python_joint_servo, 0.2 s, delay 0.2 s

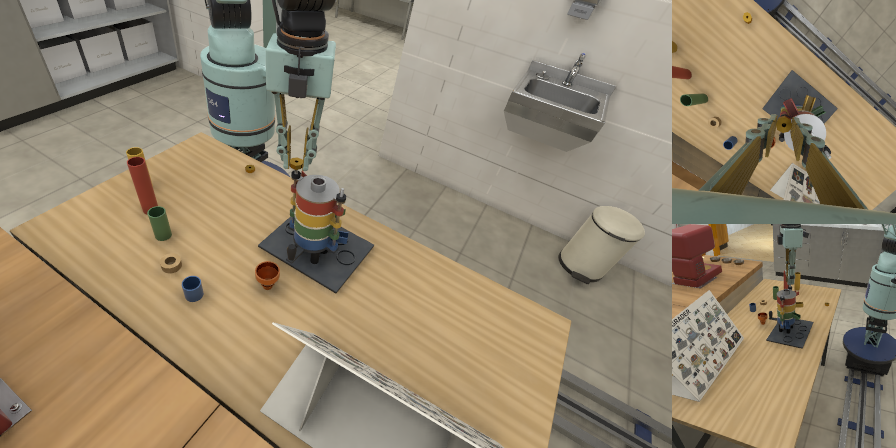R joints -53 39 79 0 62 -157, 558 707 285, 0 0 -100, -51 86 0, 29. Torso joints 83. Base. Camera 1126 1112 774, -64 -32 -70, -54 83 11
arm.servo_j([-0.930, 0.688, 1.372, 0.001, 1.084, -2.749])
arm.gripper.move(0.029)
torso.move(0.083)
base.move(0.000, 0.000, 0.000)

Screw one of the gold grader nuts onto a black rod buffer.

arm.servo_j([-0.930, 0.689, 1.378, 0.000, 1.076, -2.748])
arm.gripper.move(0.018)
